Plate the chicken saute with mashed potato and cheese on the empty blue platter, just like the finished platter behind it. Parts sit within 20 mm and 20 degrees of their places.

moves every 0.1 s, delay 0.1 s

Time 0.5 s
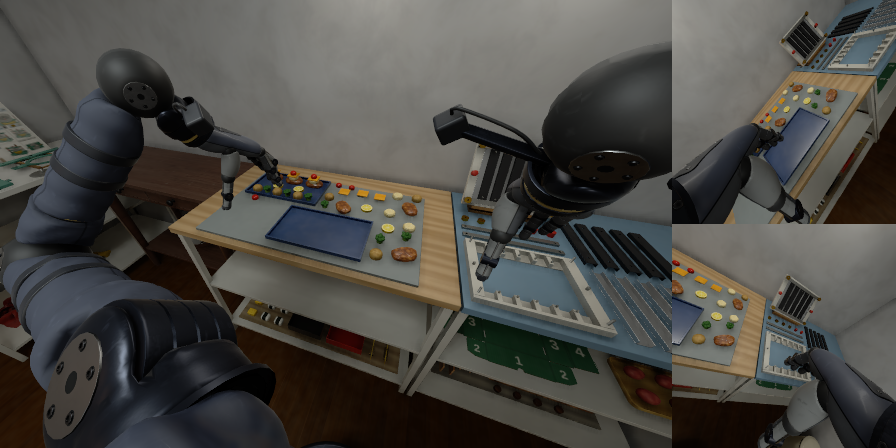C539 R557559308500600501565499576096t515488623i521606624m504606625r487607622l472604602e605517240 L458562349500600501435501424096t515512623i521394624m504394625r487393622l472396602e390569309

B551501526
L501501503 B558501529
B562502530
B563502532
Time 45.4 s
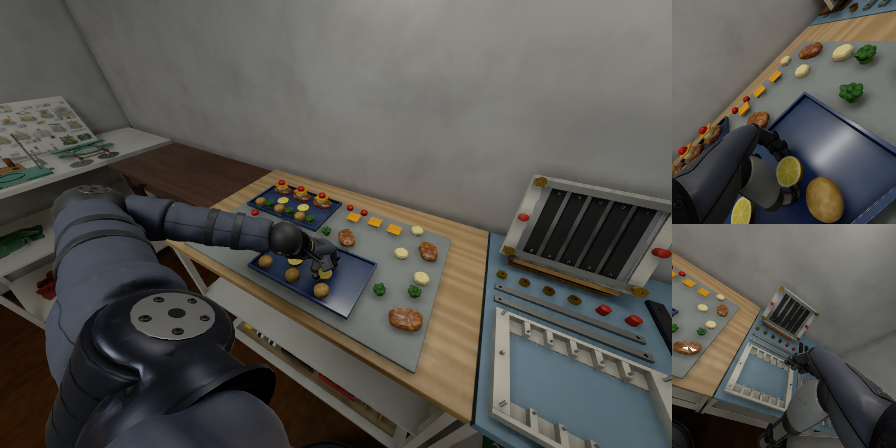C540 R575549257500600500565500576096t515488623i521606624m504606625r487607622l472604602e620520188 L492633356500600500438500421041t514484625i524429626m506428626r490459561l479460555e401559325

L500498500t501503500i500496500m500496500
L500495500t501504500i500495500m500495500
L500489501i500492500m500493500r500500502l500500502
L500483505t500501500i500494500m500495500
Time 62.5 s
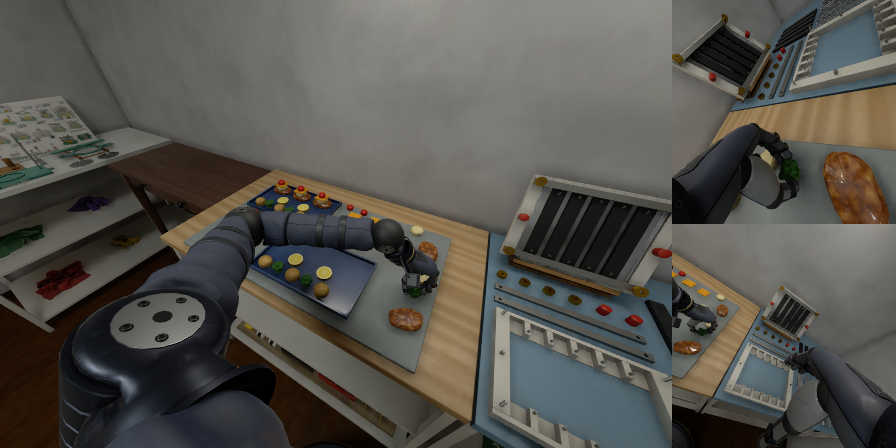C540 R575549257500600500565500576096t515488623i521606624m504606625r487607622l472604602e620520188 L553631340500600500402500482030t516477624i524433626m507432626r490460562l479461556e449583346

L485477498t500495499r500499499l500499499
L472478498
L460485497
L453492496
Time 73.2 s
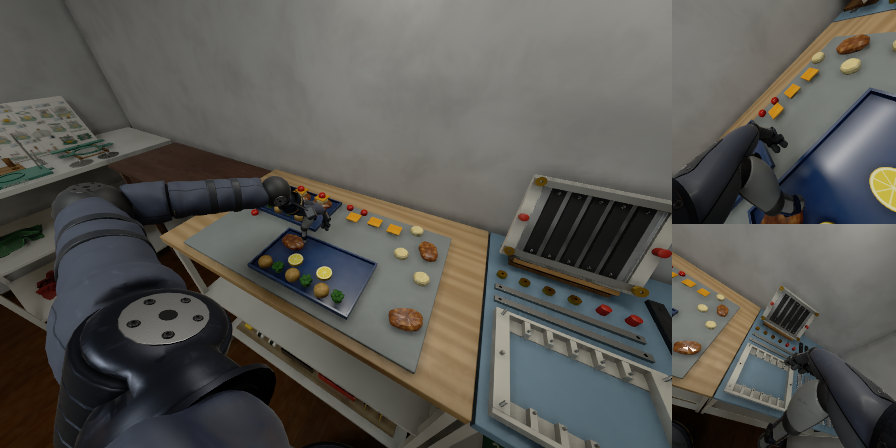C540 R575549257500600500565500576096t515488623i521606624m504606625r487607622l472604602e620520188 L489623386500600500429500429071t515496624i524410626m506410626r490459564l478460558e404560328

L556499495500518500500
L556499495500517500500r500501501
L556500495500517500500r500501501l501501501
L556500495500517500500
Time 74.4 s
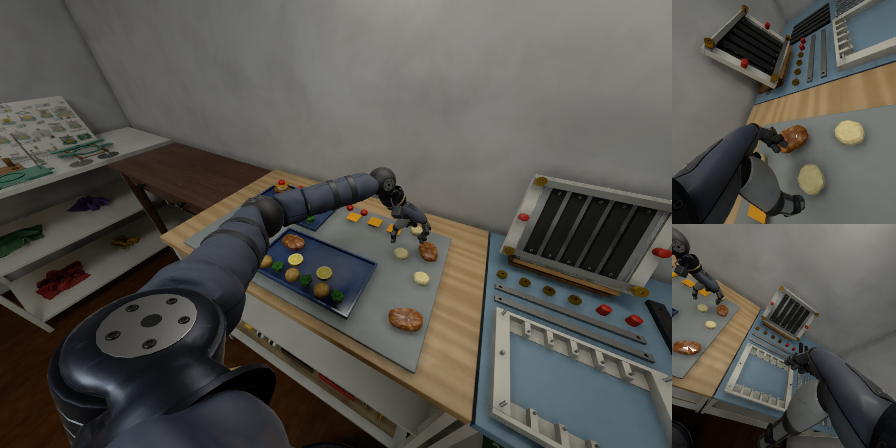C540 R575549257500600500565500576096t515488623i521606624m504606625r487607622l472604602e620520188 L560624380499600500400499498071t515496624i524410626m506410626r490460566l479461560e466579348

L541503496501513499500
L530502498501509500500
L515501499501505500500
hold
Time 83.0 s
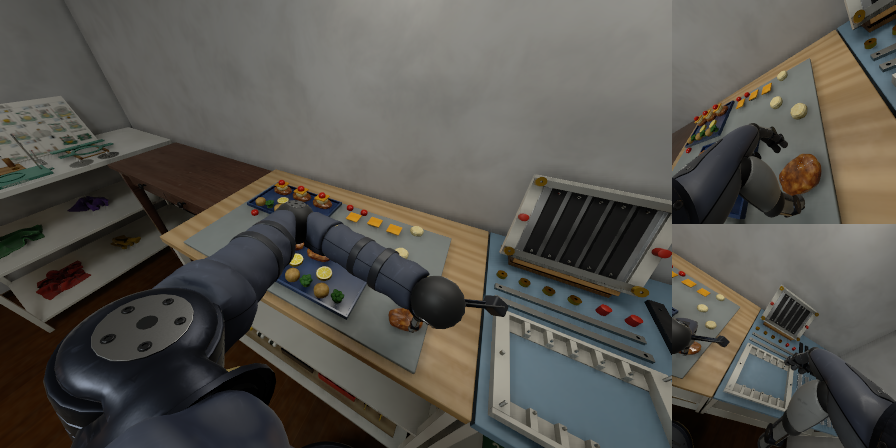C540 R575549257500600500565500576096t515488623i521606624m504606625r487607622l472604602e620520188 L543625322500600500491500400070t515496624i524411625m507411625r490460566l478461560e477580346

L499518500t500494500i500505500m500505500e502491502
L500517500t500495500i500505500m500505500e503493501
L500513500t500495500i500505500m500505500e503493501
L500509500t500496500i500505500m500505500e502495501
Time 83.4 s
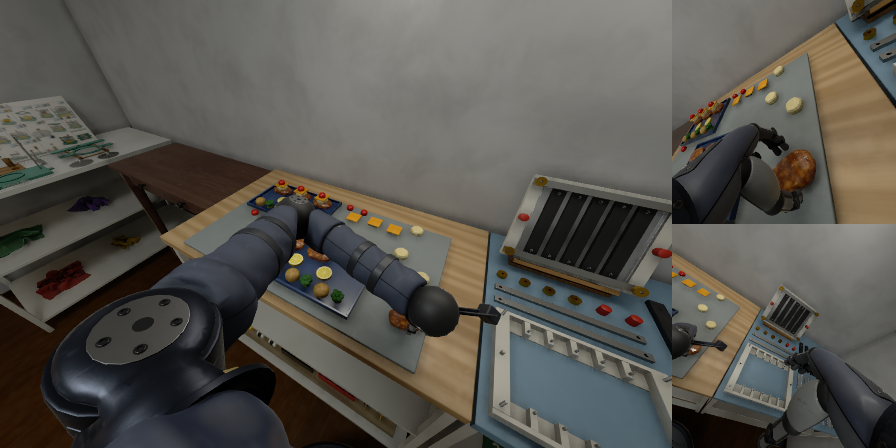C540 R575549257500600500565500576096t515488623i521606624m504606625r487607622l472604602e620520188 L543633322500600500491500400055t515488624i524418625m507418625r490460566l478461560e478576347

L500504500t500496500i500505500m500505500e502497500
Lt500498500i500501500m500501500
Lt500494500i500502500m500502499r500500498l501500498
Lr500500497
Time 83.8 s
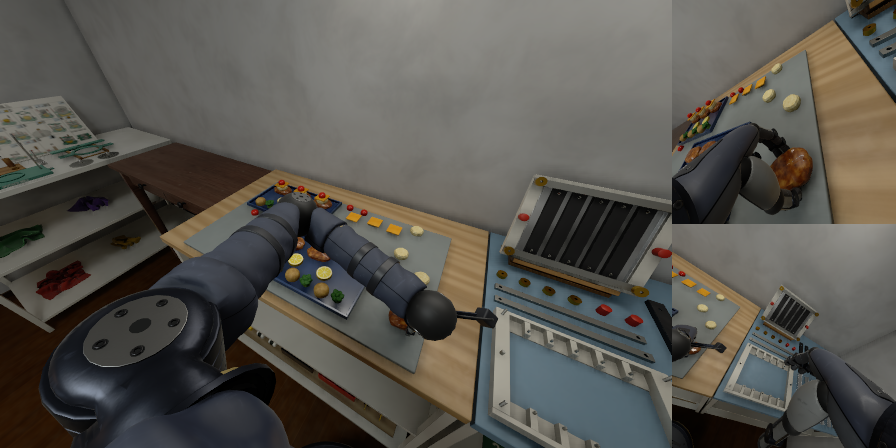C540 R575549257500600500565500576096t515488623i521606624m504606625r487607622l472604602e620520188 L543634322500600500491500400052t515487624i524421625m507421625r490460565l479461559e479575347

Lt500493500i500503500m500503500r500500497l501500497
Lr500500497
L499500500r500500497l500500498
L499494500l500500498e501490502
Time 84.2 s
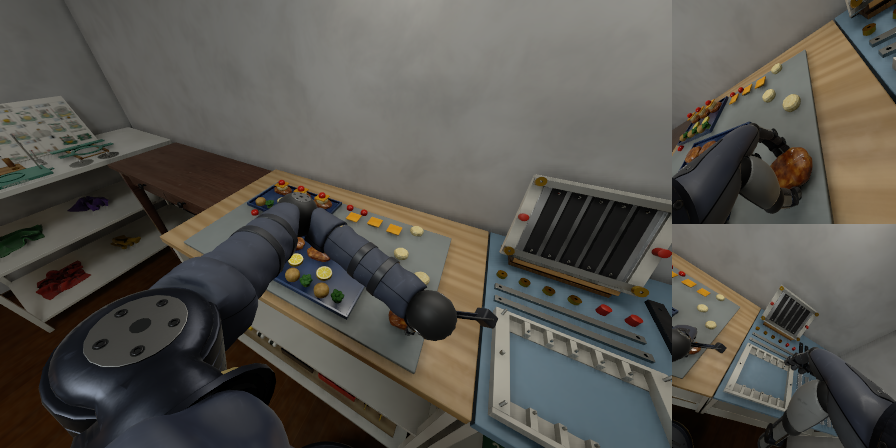C540 R575549257500600500565500576096t515488623i521606624m504606625r487607622l472604602e620520188 L543634322500600500491500400051t515486625i524421625m507421626r490460561l479461556e479575347

L499487502e502478504
L494479508500502499500r500499499l500499498e493465507
L487476516500504500500e478465509
L478480526500507500500e457475509
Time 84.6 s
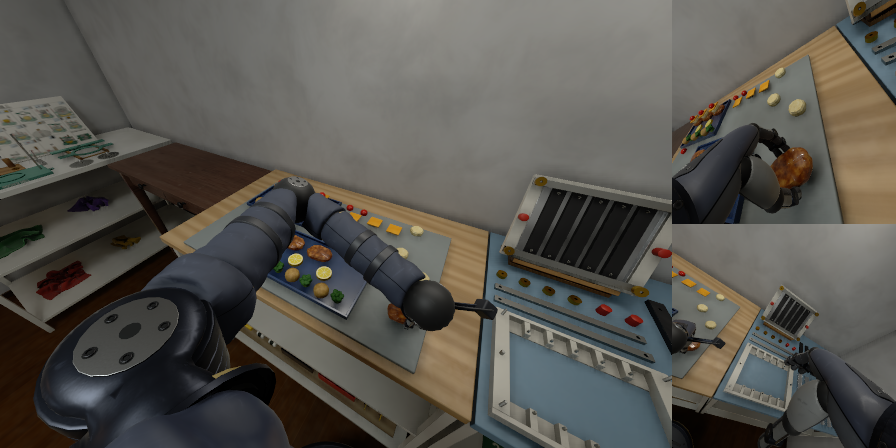C540 R575549257500600500565500576096t515488623i521606624m504606625r487607622l472604602e620520188 L540627325500600500488500401051t515486625i524421626m507421626r490459560l479460554e475563349

R499499500 L471488534500510500500r499499499e441485506
L468495538500511500500e433494501
L468499539500511500500
L468501538500512500500
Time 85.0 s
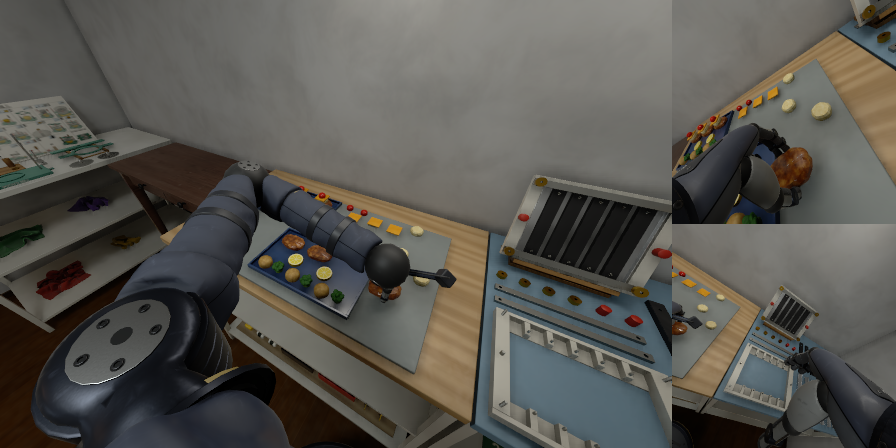C540 R575549257500600500565500576096t515488623i521606624m504606625r487607622l472604602e620520188 L527624340500600500473500404051t515486625i524421626m507421626r490459559l478459553e448560350

L469502538500512500500
L470503536500511500500
L472505534501510500500
L477505528501508500500
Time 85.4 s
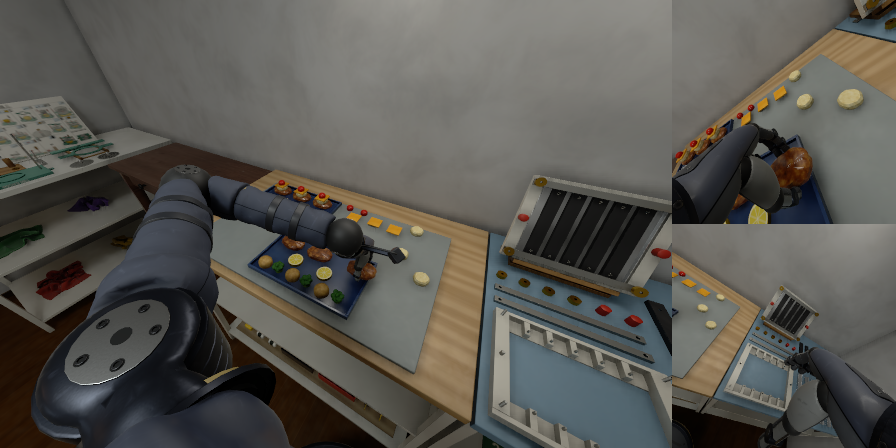C540 R575549257500600500565500576096t515488623i521606624m504606625r487607622l472604602e620520188 L516625354500600500459500409051t515486625i524421626m507421626r490459559l478459553e429559345

L483504521500506500500
L491502511t501494499
hold
hold
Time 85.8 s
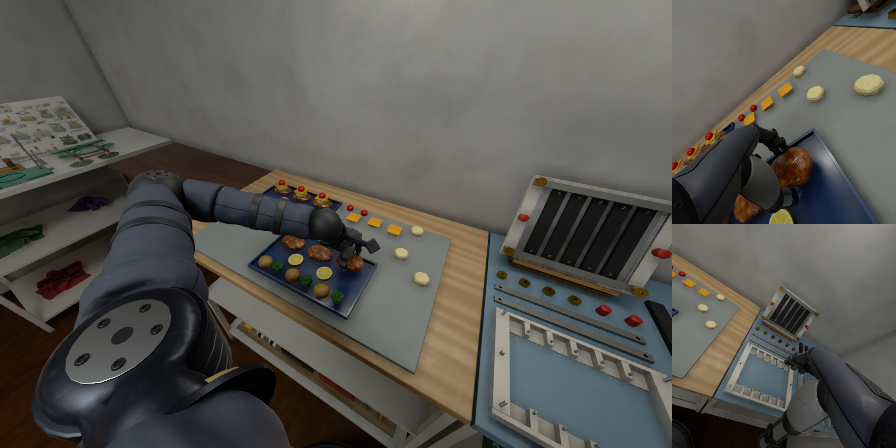C540 R575549257500600500565500576096t515488623i521606624m504606625r487607622l472604602e620520188 L510627362500600500452500412050t515486624i524421626m507421626r490459559l478459553e419559339

hold
hold
L500509500
L500517500
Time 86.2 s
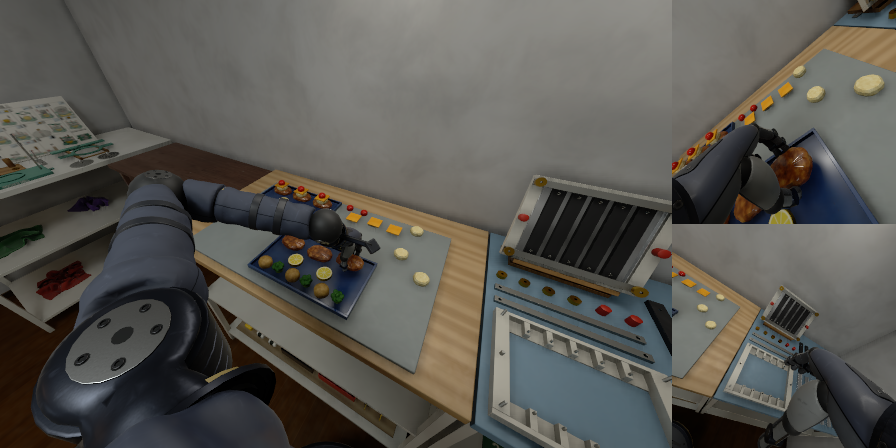C540 R575549257500600500565500576096t515488623i521606624m504606625r487607622l472604602e620520188 L510628362500600500453500412050t516486624i524421626m507421626r490459559l478459553e419560339

L500516500
L500510500
L500505499
hold
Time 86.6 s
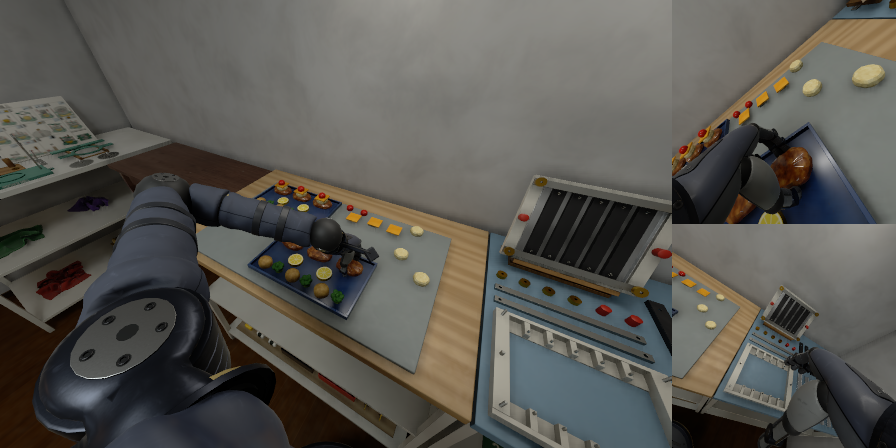C540 R575549257500600500565500576096t515488623i521606624m504606625r487607622l472604602e620520188 L510633362500600500453500412050t516486624i524421626m507421626r490459559l478459553e420561340

hold
hold
L500501500500502500500t501496500
L500500500500503499500t500499500i500501500m500501500
Lt500501500i500499500m500499500
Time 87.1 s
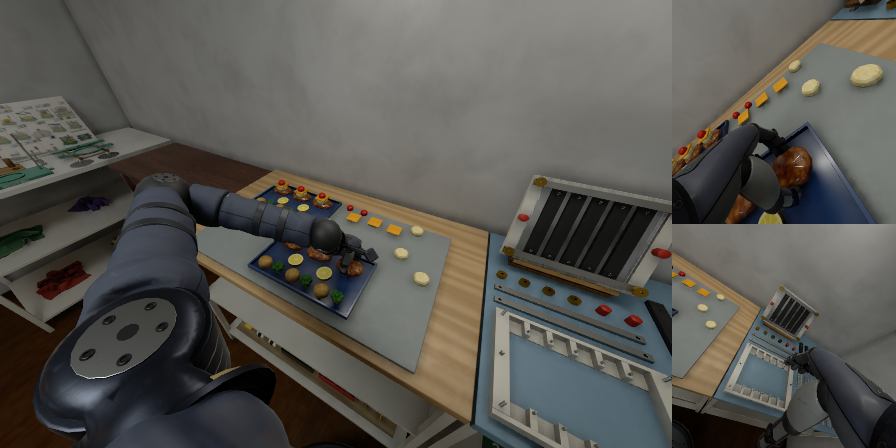C540 R575549257500600500565500576096t515488623i521606624m504606625r487607622l472604602e620520188 L510633362500600500451500413051t516487624i524421626m507421626r490459559l478459553e419561340

L500500500t500502500i500497500m500497500
L500498500t500503500i500496500m500496500
L500495500t500504500i500496500m500496500e501494501
L501489501t499504500i500496500m500496500r500500502l500501502e500494500
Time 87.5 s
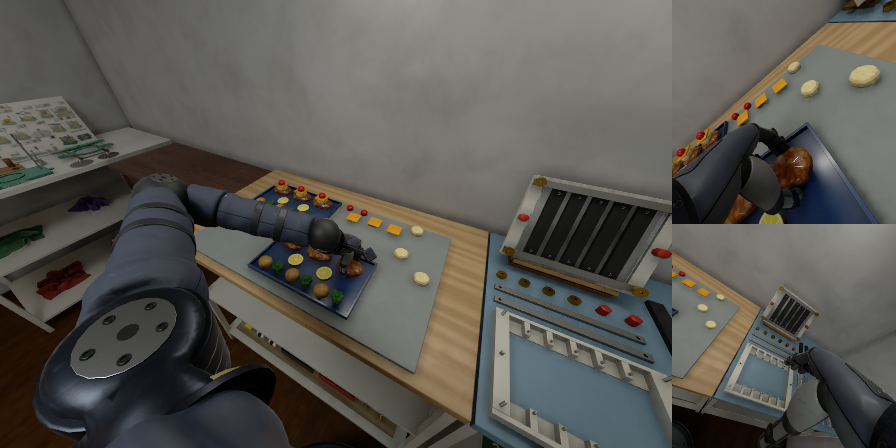C540 R575549257500600500565500576096t515488623i521606624m504606625r487607622l472604602e620520188 L510632361501600500450500413058t516490624i524416626m507417626r490459559l478459553e419560339

L504483501r500500503l500501504
L514481504500501501500r500500504
L527481509500502501500l501501504
L539486515500502500500r500500502l501500502
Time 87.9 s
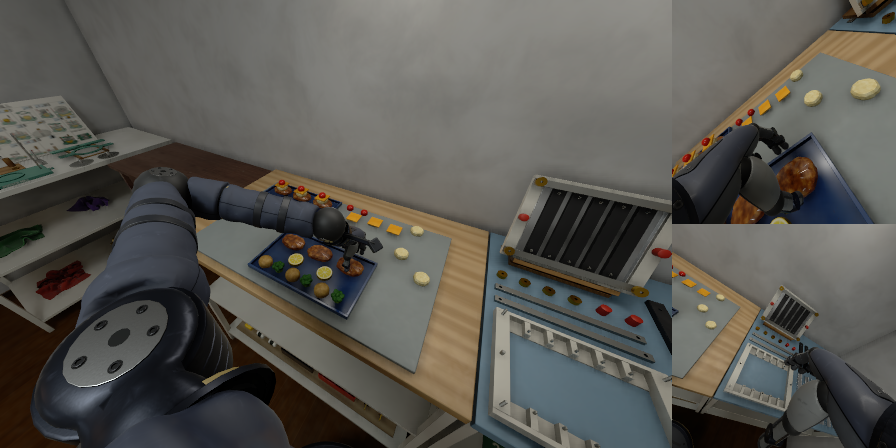C540 R575549257500600500565500576096t515488623i521606624m504606625r487607622l472604602e620520188 L516624364500600500449500414063t515492624i524414626m507414626r490459563l478461558e424558342

L546493517500502500500r500500502l501500502
L549498517500503500500e547497517
L548501517500503500500r500501501e547497513
L546502517501502499500r500501501e545499509
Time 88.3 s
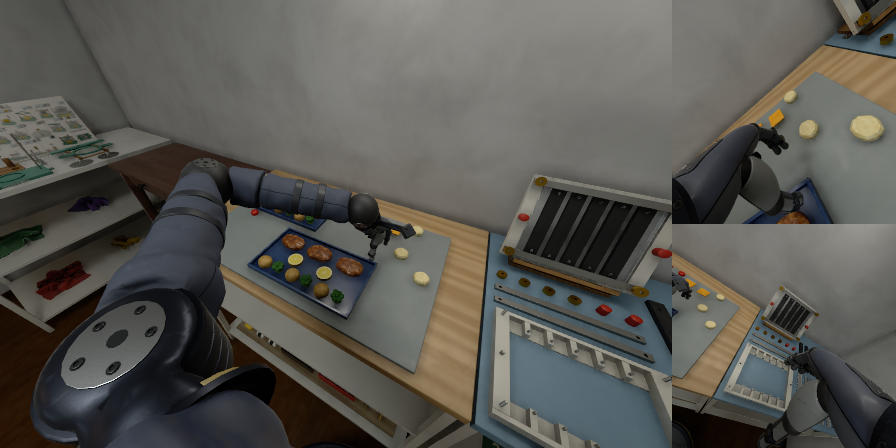C540 R575549257500600500565500576096t515488623i521606624m504606625r487607622l472604602e620520188 L535623371500600500446499416063t515492624i524414626m507414626r490459565l479461560e443557349

L543504515501502499500e542502506
L535504512500502500500
L526504509500502500500
L514503505
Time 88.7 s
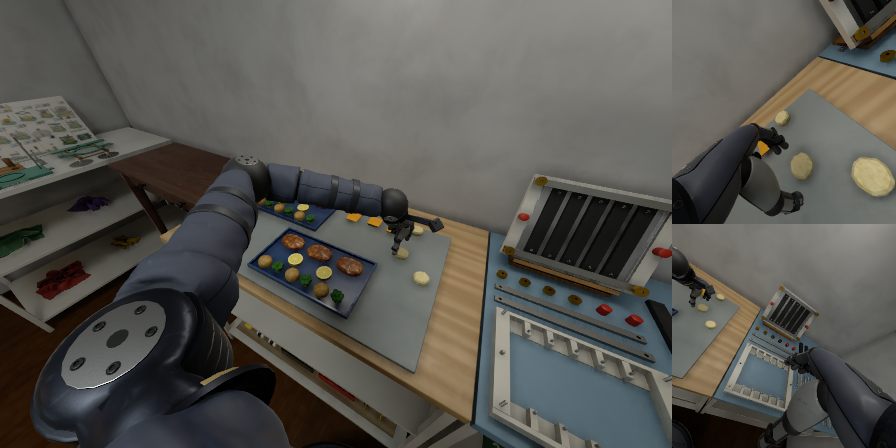C540 R575549257500600500565500576096t515488623i521606624m504606625r487607622l472604602e620520188 L551624377499600499443499418063t515492624i524414626m507414626r490460566l479461560e458557351

hold
hold
hold
L500508500t500495500i500504500m500504500
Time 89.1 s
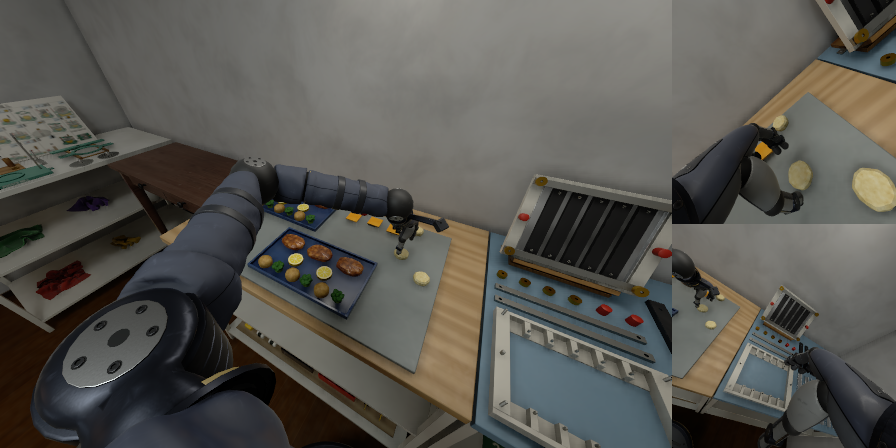C540 R575549257500600500565500576096t515488623i521606624m504606625r487607622l472604602e620520188 L552625377500600500443500418063t515492624i524414626m507414626r490460566l479461560e459558351

L500515500m500505500
L500519500t500495500i500505500m500505500
L500518500t500496500i500505500m500506500
L499514500t500496500i500505500m500506500
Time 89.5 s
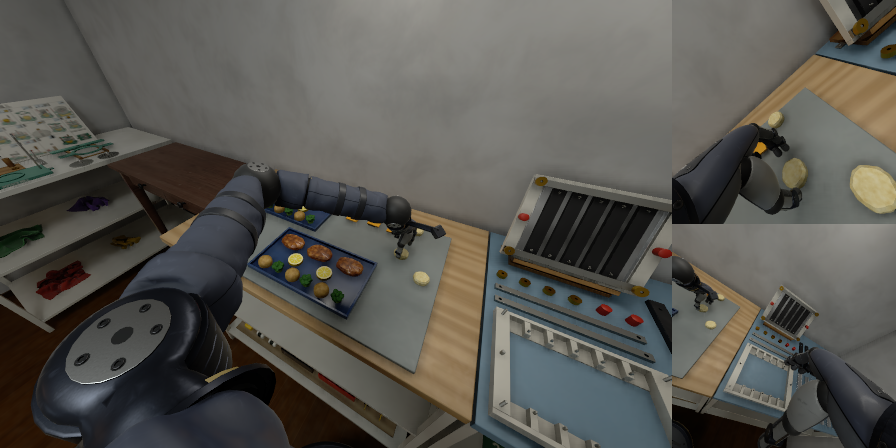C540 R575549257500600500565500576096t515488623i521606624m504606625r487607622l472604602e620520188 L552632377500600500443500418052t515487624i524420626m507420626r490460566l479461560e460561351

L499509500t500496500i500505500m500506500
Lt500496500i500506500m500506500
L500501500t500496500i500506500m500506500
Lt500501500i500506500m500501500
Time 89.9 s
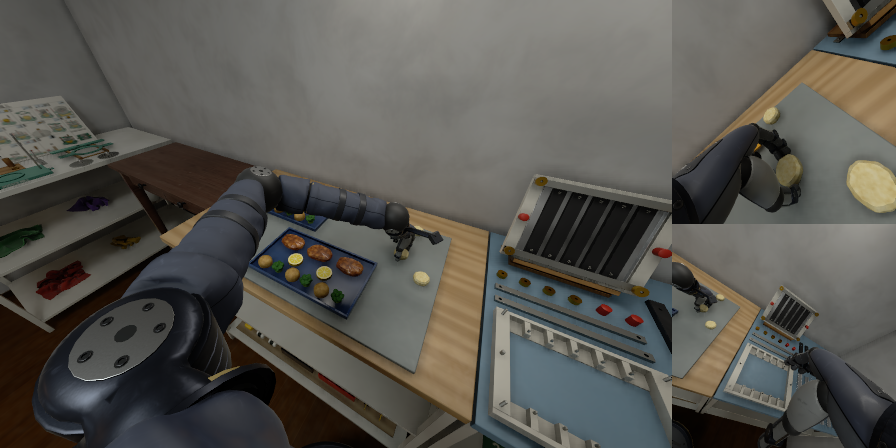C540 R575549257500600500565500576096t515488623i521606624m504606625r487607622l472604602e620520188 L552634377500600500443500418041t515483624i524427626m507427626r490460566l479461560e460563351

Li500506500
Lt500497500i499501500m500503499
Lt500493499i499501499m499504499r500500498l500500498
L500499500t500492499r500500497
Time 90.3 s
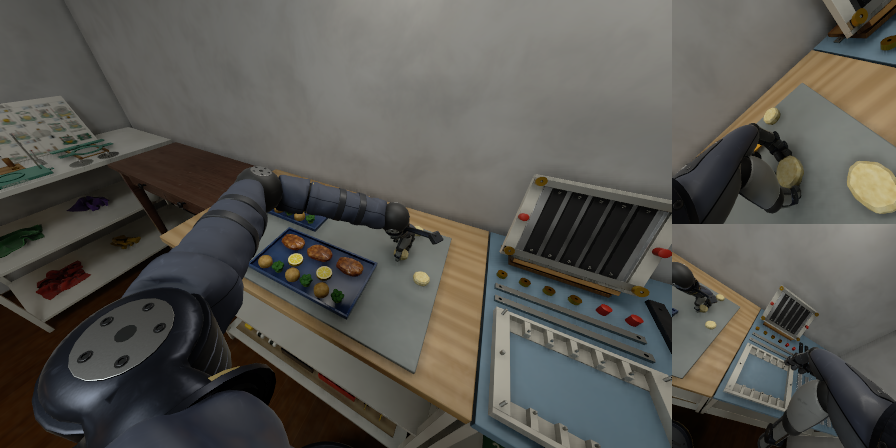C540 R575549257500600500565500576096t515488623i521606624m504606625r487607622l472604602e620520188 L552634377500600500443500418040t515484624i524429626m506429626r490460565l479461559e460563351

L500493500m500503499r500500497l500500497
L498485500t500495500i500503500r500500497e495491500
L488478501500499500500r500499498l501499498e486486501
L477476503500498500500
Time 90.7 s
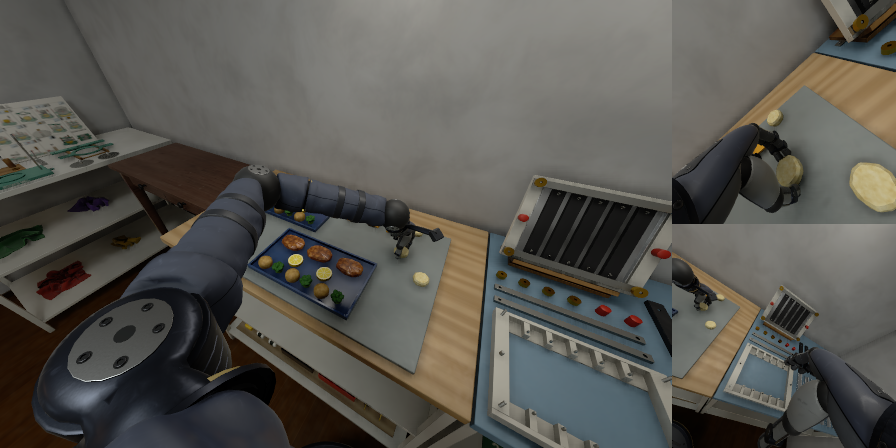C540 R575550257500600500565500576096t515488623i521606624m504606625r487607622l472604602e620520188 L550629377500600500444500417039t515483625i524429626m507429625r490460562l479461556e457560351

L463481505500498500500
L454484507500498500500
L448492506500497500500
L447496506500497500500e452496487
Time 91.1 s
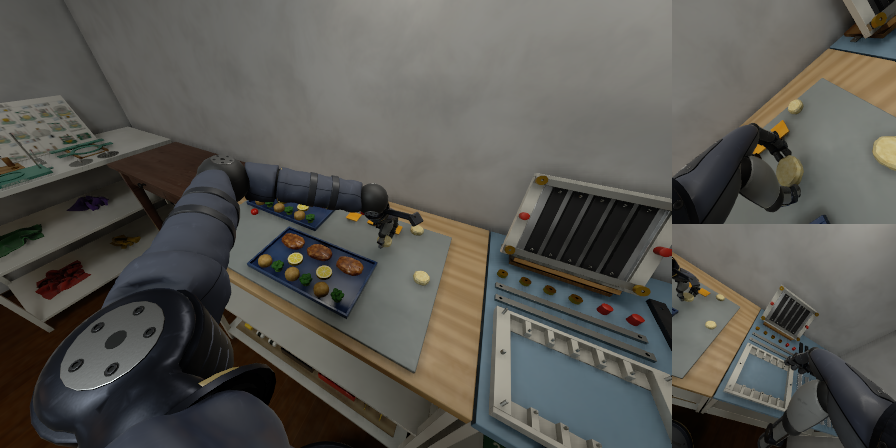C540 R575548257500600500565500576096t515488623i521606624m504606625r487607622l472604602e620520188 L532621380500600501447501415039t515483625i524429626m507429625r490459561l479460556e440556348

L448498506500497500500
L449498507499497500500
L448498507499497500500
L448497507500497500500
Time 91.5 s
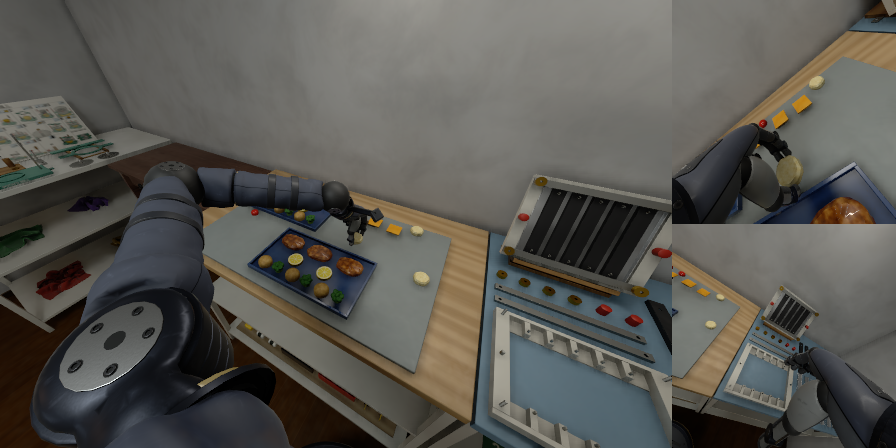C540 R575549257500600500565500576096t515488623i521606624m504606625r487607622l472604602e620520188 L509621382501600500451500413039t515483625i524429626m507429625r490459561l479460556e420557340

L448498507500497501500
L448498506500497501500
L448498506500497500500
L448498507500497500500
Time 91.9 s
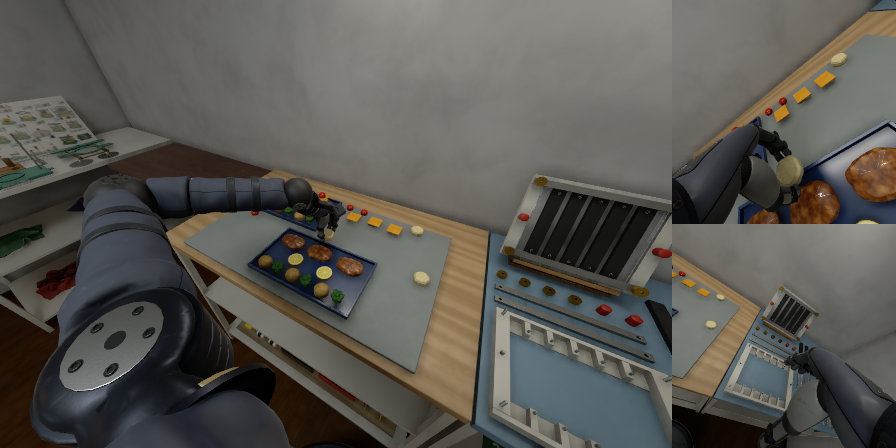C540 R575549257500600500565500576096t515488623i521606624m504606625r487607622l472604602e620520188 L487621385500600500455501411039t515483625i524429626m507429625r490459561l479460556e404558328

L450498507500497500500
L454499506499497500500
L463503505
L474505504500499501500
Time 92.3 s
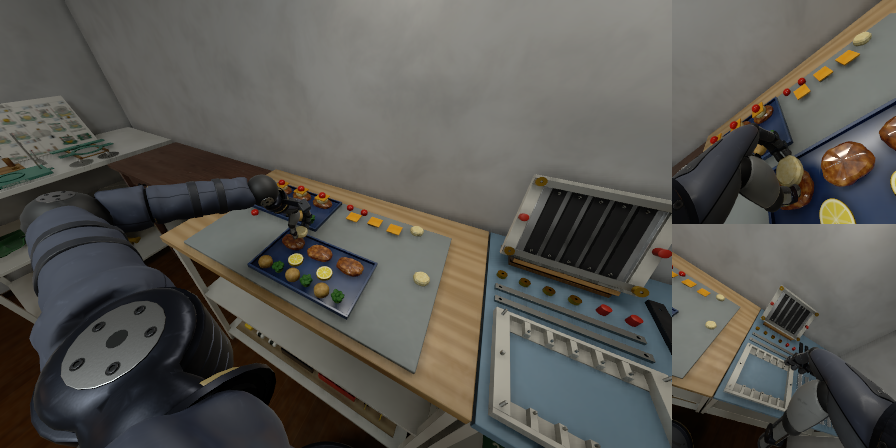C540 R575549257500600500565500576096t515488623i521606624m504606625r487607622l472604602e620520188 L468621388501600500458500409039t515483625i524429626m507429625r490459561l479460556e394558317

L487504502
hold
L500500500
hold
L500501499
L501509499
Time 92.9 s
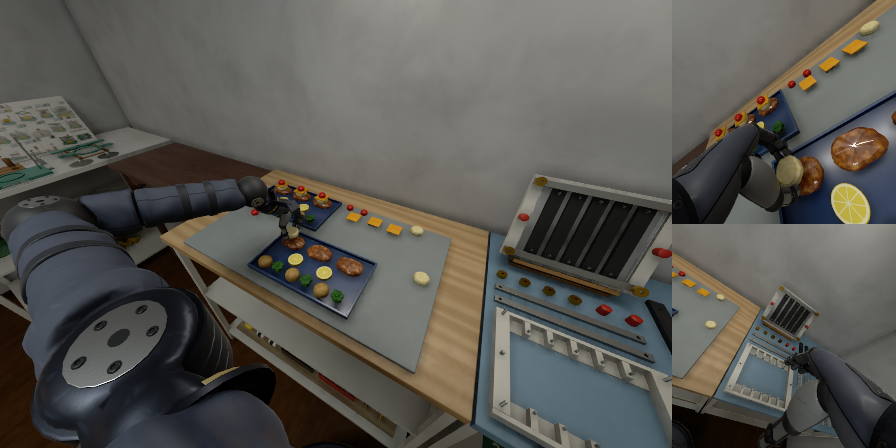C540 R575549257500600500565500576096t515488623i521606624m504606625r487607622l472604602e620520188 L464622388500600500458500409039t515483625i524429626m507429625r490459561l479460556e393558315

L501516500
L501516500500500499500
L500511500
hold
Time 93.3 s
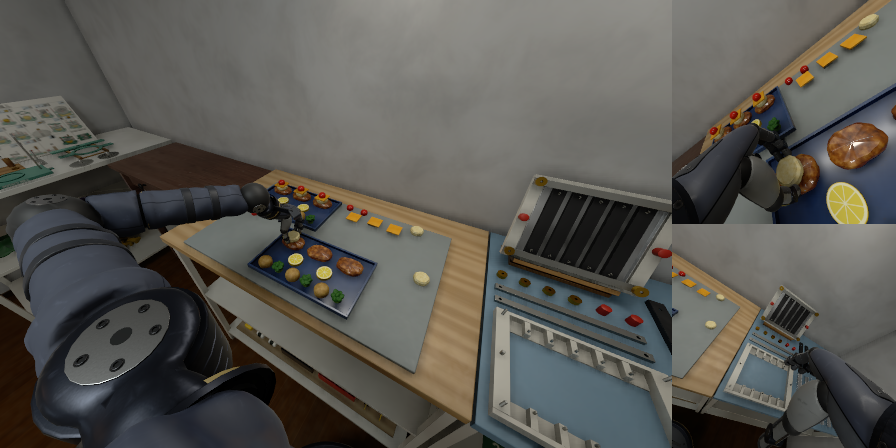C540 R575549257500600500565500576096t515488623i521606624m504606625r487607622l472604602e620520188 L464627388500600500458500409039t515483625i524429626m507429625r490459561l479460556e394558316

hold
L500500500
hold
Lt500496500i500501500m500502500r500500499
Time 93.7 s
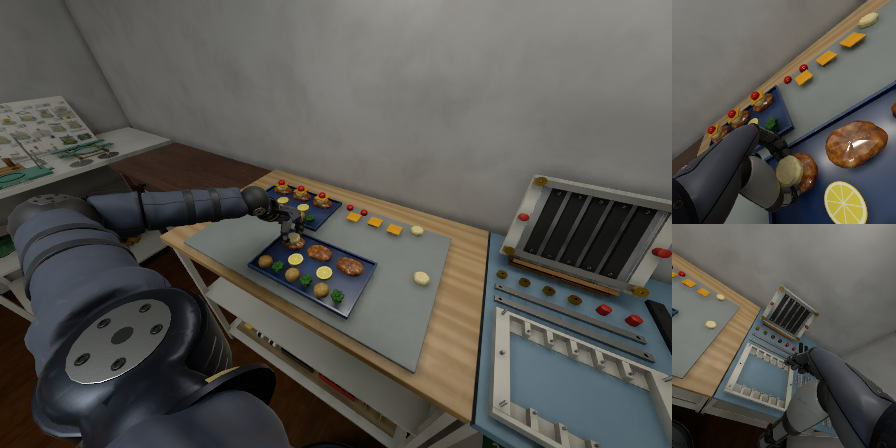C540 R575549257500600500565500576096t515488623i521606624m504606625r487607622l472604602e620520188 L464628388501600500458500409039t515483625i524429626m507429625r490459561l479460556e394558317

L500500500500501500500t500499500m500501500r500500499
L500500500500502500500t500501500i500499500m500499500r500500501e500503499
Lt500502500i500498500m500498500r500500501e500503499
L499500500500501500500t500503500i500496500m500496500
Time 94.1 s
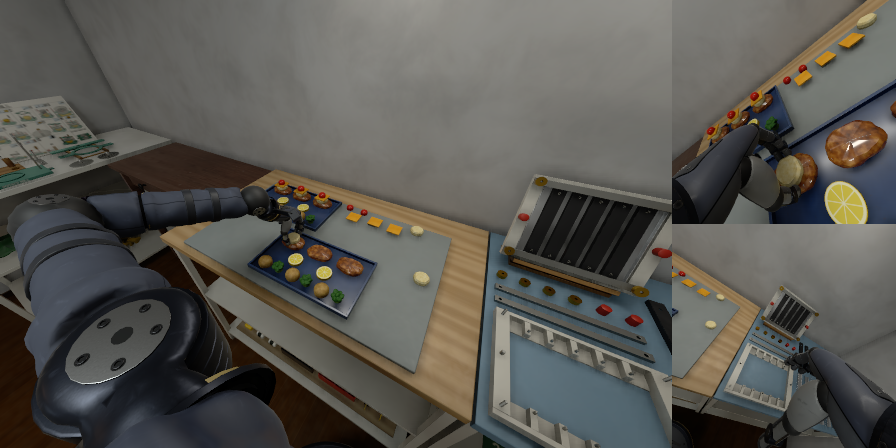C540 R575549257500600500565500576096t515488623i521606624m504606625r487607622l472604602e620520188 L464627388500600500457500410041t515485625i524428626m507428626r490459561l479460556e394558316

L500497500t500504500i500495500m500496500
L500494500t500510500i500487500m500488500r500500502l500500502
L501488499t500506500l500501502
L505484498r500500502l500501502
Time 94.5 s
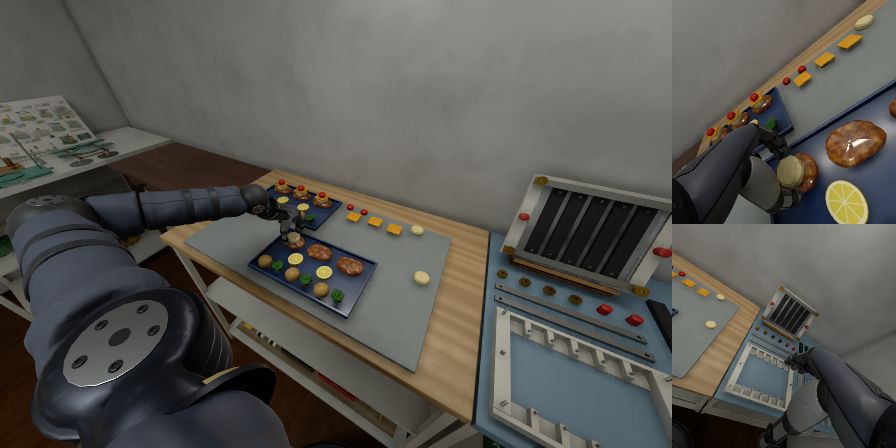C540 R575549257500600500565500576096t515488623i521606624m504606625r487607622l472604602e620520188 L464626388500600500456500410059t515492625i524418626m507419626r490459563l479460557e393558316

L516483494500501500500i500498499r500500502l500500502
L530484489500502500500r500500502l500500502
L541490485500503500500
L547496483500504500500
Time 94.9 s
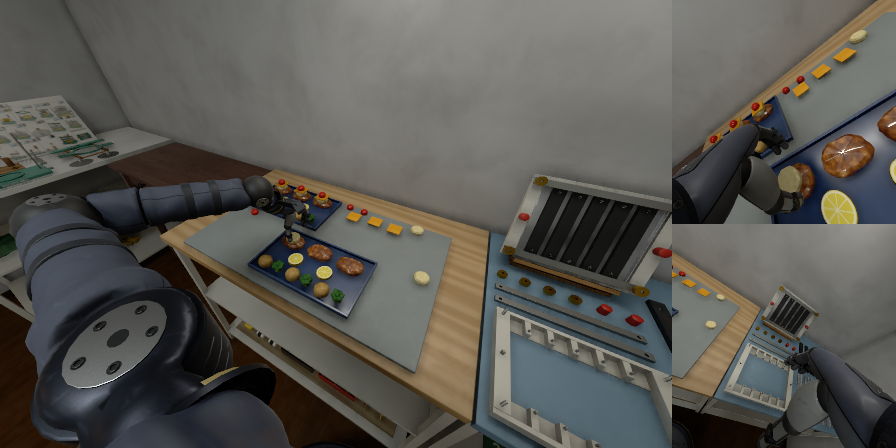C540 R575549257500600500565500576096t515488623i521606624m504606625r487607622l472604602e620520188 L473619385501600500455501411064t515493625i524414625m507415626r490459565l479461559e396558320

L549500481500504500500t500499500
L550502481500503500500e527497528
Re501499500 L549503482500503500500e532495529
L549503482500504500500
